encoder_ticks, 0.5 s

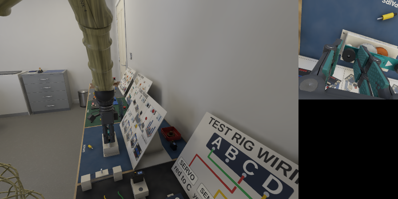R joints 129 32 21 124 -81 -37 -94, 585 -232 96, -1 0 -100, 32 95 -1, 34. Torso joints 710. Camera 356 -850 520, 58 74 -34, 79 -61 1
3512,2414,2289,3464,1129,1626,975,34,710

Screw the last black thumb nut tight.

3495,2450,2323,3461,1112,1582,444,34,709
